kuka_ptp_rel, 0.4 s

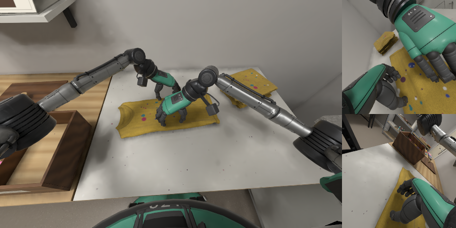R joints 48 41 -53 111 81 -74 -41, 396 -40 875, 1 0 -100, -9 100 0, 54, tips 15 13 125, 21 81 126, 4 82 126, -13 83 122, -28 84 109. L joints 71 22 -70 74 89 -64 -43, 531 -27 872, -1 0 -100, -8 100 0, 53, tips 15 -14 124, 20 -82 125, 4 -83 125, -13 -83 121, -28 -84 109. Torso joints 260. Base. Head -5 48. Camera 124 -7 1304, 58 -6 -81, -9 -100 1

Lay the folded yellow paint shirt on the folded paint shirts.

R: PTP_REL {A1 -0.49, A2 -0.60, A3 -0.56, A4 -1.52, A5 -0.57, A6 0.79, A7 -1.21}
R: GRIP(55.3)
R: SET_thumb({thumb_x 0.0, thumb_y -5.2, thumb_z 0.0})
R: SET_index({index_x 0.0, index_y 3.4, index_z 0.0})
R: SET_middle({middle_x 0.0, middle_y 1.1, middle_z 0.0})
L: PTP_REL {A1 -0.80, A2 -0.05, A3 -0.13, A4 -0.24, A5 -0.35, A6 0.62, A7 -0.49}
L: GRIP(55.1)
L: SET_thumb({thumb_x 0.0, thumb_y 5.7, thumb_z 0.0})
L: SET_index({index_x 1.0, index_y -1.5, index_z 0.0})
